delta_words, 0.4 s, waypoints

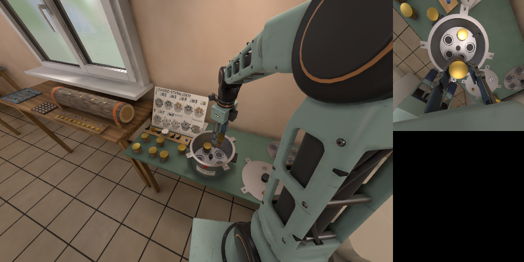R 107 458 419, 0 100 1, 66 -1 75, 50. Base. Camera 724, 0 71 70, 100 0 0

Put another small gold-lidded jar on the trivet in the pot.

R right 34 down 46 near 15 tipnear 1 ccw 2 close 9 B500500500
